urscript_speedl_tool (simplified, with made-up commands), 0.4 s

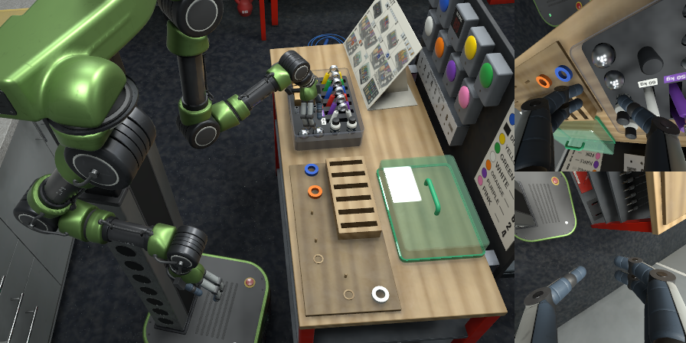R -195 1119 502, 34 94 -9, 91 -35 -24, 40, tips 0 -29 145, 12 28 146, -12 28 146. L 133 1106 1104, 18 93 -32, 46 21 86, 50, tips 0 34 146, 12 -33 147, -12 -33 146. Base. Camera 2077, -4 78 63, 100 6 0

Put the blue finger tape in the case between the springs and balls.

right: speedl(in_tool([-0.002, -0.001, 0.000, 0.00, 0.00, 0.00]), a=5)
right: rq_move(175)
right: set_thumb([0.000, 0.000, 0.000])
right: set_index([0.000, 0.000, 0.000])
right: set_middle([0.000, 0.000, 0.000])
left: speedl(in_tool([-0.045, -0.201, 0.102, -0.32, 0.45, -0.23]), a=5)
left: rq_move(153)
left: set_thumb([0.000, 0.000, 0.000])
left: set_index([0.000, 0.000, 0.000])
left: set_middle([0.000, 0.000, 0.000])
set_base([0.000, 0.000, 0.000])
